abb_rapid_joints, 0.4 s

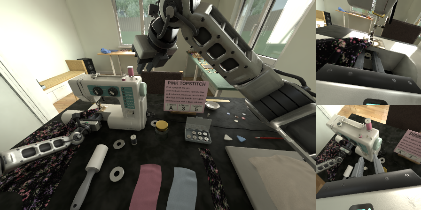R joints 89 5 -53 90 -119 91 33, 497 94 374, 52 47 -71, 67 -74 0, 27. L joints 39 62 -70 79 -65 -29 -37, 600 430 49, 99 4 -12, 4 -100 0, 22. Torso joints 336. Base. Head 6 34. Camera 128 9 478, 82 8 -57, 10 -99 0
T_ROB_R: MoveAbsJ [89.3,4.7,-52.8,90.1,-119.4,91.2,32.9], vmax, fine, tool0;
T_ROB_R: g_MoveTo 27.2;
T_ROB_L: MoveAbsJ [38.9,62.4,-70.4,78.9,-65.4,-29.4,-36.6], vmax, fine, tool0;
T_ROB_L: g_MoveTo 22.0;
Set_torso [336.5];
Set_base [0.0,0.0,0.0];
Set_head [5.7,34.4];

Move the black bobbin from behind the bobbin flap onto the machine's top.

T_ROB_L: MoveAbsJ [39.5,60.6,-70.2,76.9,-64.6,-29.2,-37.6], vmax, fine, tool0;
Set_base [-0.1,0.0,0.0];
Set_head [5.7,34.3];
